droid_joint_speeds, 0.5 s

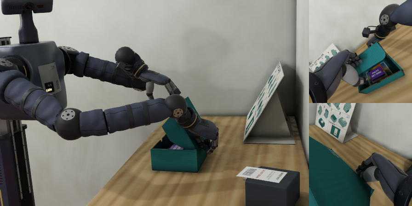R joints 63 18 -52 55 76 -57 8, 701 -52 73, -18 43 -88, 92 39 0, 0, tips 14 46 123, 21 52 126, 4 51 125, -13 51 122, -27 53 109. L joints 69 16 -63 109 28 -102 66, 557 3 199, 19 -1 -98, -98 4 -19, 49, tips 15 -16 124, 21 -80 126, 4 -79 126, -12 -79 121, -27 -81 109. Torso joints 665. Base. Camera 943 -1356 510, -29 93 -21, 96 28 -6

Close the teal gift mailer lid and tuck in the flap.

[-0.03, -0.02, -0.02, 0.03, -0.04, 0.03, 0.04, 1.00, -0.003, -0.022, 0.008, 0.003, 0.013, 0.008, -0.002, 0.008, 0.005, 0.000, 0.000, 0.000, 0.000, 0.000, 0.000, 0.00, 0.00, 0.00, 0.00, 0.00, 0.00, 0.00, 0.48, 0.000, 0.000, 0.000, 0.002, 0.002, 0.001, 0.000, 0.002, -0.002, 0.000, 0.000, 0.000, 0.000, 0.000, 0.000, 0.000, 0.000, 0.000, 0.000]
